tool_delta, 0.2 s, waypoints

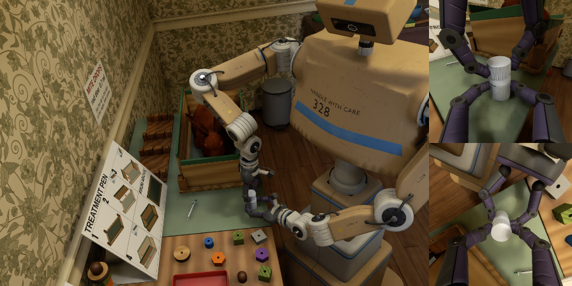R 24 915 864, 0 100 0, -49 0 -87, 27, tips 0 -20 145, 0 23 146. L 25 955 860, -64 26 73, 75 0 66, 28, tips 0 22 145, 0 -23 145. Base. Camera 984, -7 61 79, 99 12 0

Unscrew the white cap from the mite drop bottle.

R500500501500500466485t500541474i500443455 L500501499500500500486t500459474i500555457 B500500500
